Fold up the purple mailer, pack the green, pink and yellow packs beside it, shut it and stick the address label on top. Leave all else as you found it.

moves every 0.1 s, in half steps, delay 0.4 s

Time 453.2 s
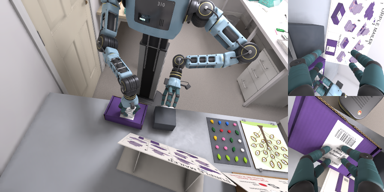C554 R497681351500600497593501536026t518479631i519521631m481521631r481479631e462629421 L546656348479553418504417445069t519543631i519457631m481457631r481543631e629602391

R507506532
R503514522
R502520513
R500520506
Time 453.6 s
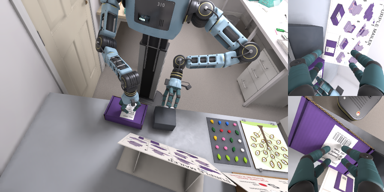C554 R497678354501600496593500536026t518479631i519521631m481521631r481479631e460631423 L546656348479553418504417445069t519543631i519457631m481457631r481543631e630602391

R501518504
R499514504
hold
R499506504t500494500i500506500m500506500r500495500
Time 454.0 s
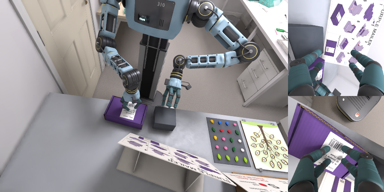C554 R498680358501600496593500536026t518479631i519521631m481521631r481479631e459633426 L546656348479553418504417445069t519543631i519457631m481457631r481543631e630602391

R499486504t501480500i500518500m500518500r500483500
R496462505t501471499i500522500m500521500r500479500
R487430506498502499500r500481500
R472412514494504498500t500492500r500490500
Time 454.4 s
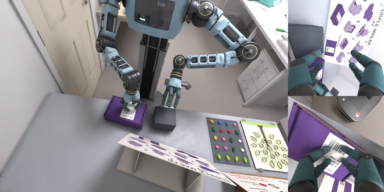C554 R498682358501600497593500536026t518479631i519521631m481521631r481479631e459633426 L546656348479553418504417445069t519543631i519457631m481457631r481543631e629602391

R442418524490508497500t500502501
R414432533485512495500e435518545
R392446541483514495500t500503500e425524564
R385454545481516494500
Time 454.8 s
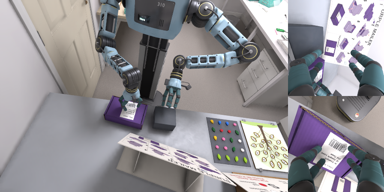C554 R498677359501600496593500536069t519454631i519539631m481539632r481461631e458633426 L546656348479553418504417445069t519543631i519457631m481457631r481543631e629602391

R389458545482516496500
R399462541482514496500
R418470533486512498500
R437476526490510497500
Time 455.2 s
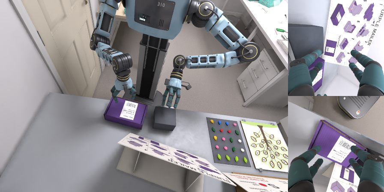C554 R486664363503599488595500530071t519456631i519543631m481542631r481457631e448636432 L546656348479553418504417445069t519543631i519457631m481457631r481543631e630602391

R462486515
R482494509498502499500
hold
hold
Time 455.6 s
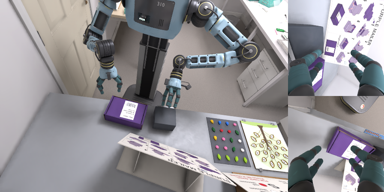C554 R469657369505597477598500522070t519457631i519543631m481542631r481457631e436637444 L546656348479553418504417445069t519543631i519457631m481457631r481543631e630602391

L499498502
R499498502
hold
hold
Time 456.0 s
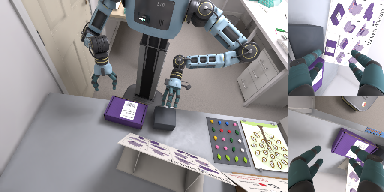C554 R464656371505597475598500519070t519457631i519543631m481542631r481457631e433637447 L546656348479553418504417445069t519543631i519457631m481457631r481543631e630602391

hold
hold
hold
hold
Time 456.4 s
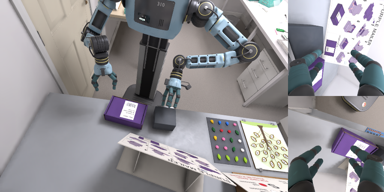C554 R464656371505597475598500519070t519457631i519543631m481542631r481457631e433637447 L546656348479553418504417445069t519543631i519457631m481457631r481543631e629602391

hold
hold
hold
hold
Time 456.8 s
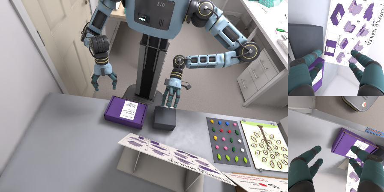C554 R464656371505597475598500519070t519457631i519543631m481542631r481457631e433637447 L546656348479553418504417445069t519543631i519457631m481457631r481543631e629602391

done
